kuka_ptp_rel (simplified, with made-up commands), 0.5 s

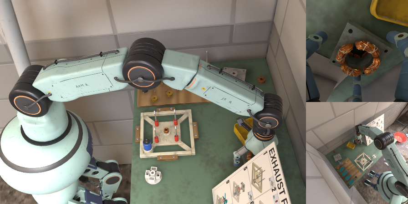R joints 25 56 57 4 59 -18, 581 -287 31, 1 0 -100, 99 -15 1, 116, tips 0 -66 146, 57 33 147, -57 33 147. Torso joints 275. Base. Camera 215 -779 1035, 8 64 -77, 96 -25 -10

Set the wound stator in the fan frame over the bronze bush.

GRIP(102.6)
SET_thumb({thumb_x 0.0, thumb_y 6.1, thumb_z 0.0})
SET_index({index_x -5.9, index_y -4.1, index_z 0.2})
SET_middle({middle_x 7.2, middle_y -3.7, middle_z -0.4})
